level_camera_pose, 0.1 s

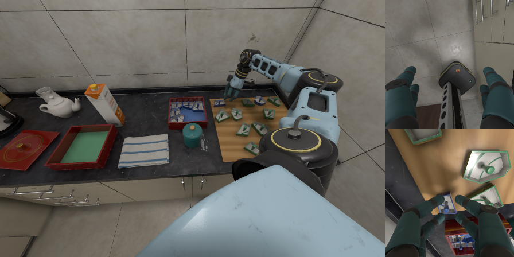R 205 468 603, -22 97 2, -13 -1 -99, 17, tips 19 -17 131, 19 17 131, -19 17 131, -19 -17 131. L -463 359 -156, 0 100 0, 14 0 99, 112, tips 19 66 131, 19 -66 131, -19 -66 131, -19 66 131. Base. Head -40 52. Camera 1300, 0 78 62, 100 0 0
R551617401478597502487499401017t500500500i500500500m500500500r500500500 L384590211500600500514500599112t500500500i500500500m500500500r500500500 B500500500 E500500

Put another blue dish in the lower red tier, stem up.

R568617406480596516435499424017i500499500
